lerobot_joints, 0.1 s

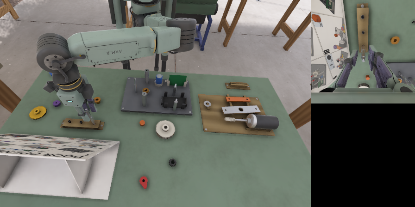R joints -19 109 85 92 71 95 28, 689 -256 937, 0 0 -100, -98 21 0, 30. Torso joints 607. Base. Camera 1026 -79 1411, -59 12 -80, 14 99 4
{"j1.pos": -19.2, "j2.pos": 108.5, "j3.pos": 84.5, "j4.pos": 91.8, "j5.pos": 71.3, "j6.pos": 94.8, "j7.pos": 27.9, "grip.pos": 25, "t1.pos": 606.6, "forward.pos": 0.0, "left.pos": 0.0, "turn_left.pos": 0.0}

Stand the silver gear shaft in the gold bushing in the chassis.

{"j1.pos": -19.5, "j2.pos": 106.8, "j3.pos": 86.2, "j4.pos": 93.4, "j5.pos": 73.1, "j6.pos": 92.7, "j7.pos": 27.2, "grip.pos": 25, "t1.pos": 606.6, "forward.pos": 0.0, "left.pos": 0.0, "turn_left.pos": 0.0}
